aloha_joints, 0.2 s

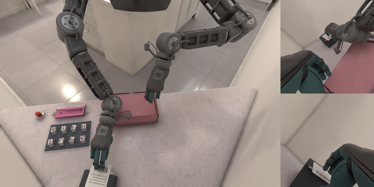R joints 75 10 -119 50 -8 -51 125, 800 -113 84, 69 -10 -72, 72 -8 69, 34, tips 15 22 124, 23 71 126, 6 71 125, -10 40 66. L joints 64 40 -75 112 42 -72 53, 537 71 161, 1 0 -100, -95 32 -1, 36, tips 14 -21 124, 24 -73 125, 6 -73 125, -10 -41 66. Torso joints 387. Base. Camera 870 33 666, -55 -2 -83, -4 100 0
[1.118, 0.696, -1.300, 1.953, 0.727, -1.255, 0.924, 0.38, 0.014, -0.021, 0.124, 0.024, -0.073, 0.125, 0.006, -0.073, 0.125, -0.010, -0.041, 0.066, 1.310, 0.167, -2.076, 0.877, -0.138, -0.892, 2.183, 0.36, 0.015, 0.022, 0.124, 0.023, 0.071, 0.126, 0.006, 0.071, 0.125, -0.010, 0.040, 0.066, 0.387, 0.000, 0.000, 0.000]

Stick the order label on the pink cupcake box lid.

[1.117, 0.696, -1.300, 1.953, 0.727, -1.254, 0.924, 0.38, 0.015, -0.021, 0.124, 0.024, -0.073, 0.125, 0.006, -0.073, 0.125, -0.010, -0.041, 0.066, 1.284, 0.121, -2.067, 0.760, -0.147, -0.829, 2.192, 0.36, 0.015, 0.022, 0.124, 0.023, 0.071, 0.126, 0.006, 0.072, 0.125, -0.010, 0.040, 0.066, 0.387, 0.000, 0.000, 0.000]
